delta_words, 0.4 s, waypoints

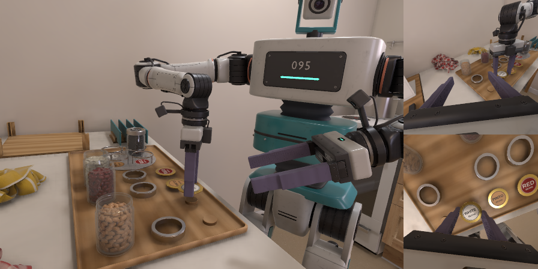R -12 294 628, 0 100 0, 9 0 100, 65. L 112 173 443, -93 34 13, 14 0 99, 104. Base. Camera 348, 1 24 97, 100 -6 0

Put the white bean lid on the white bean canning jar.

R left 53 up 72 away 15 cw 2 close 10 B500500500
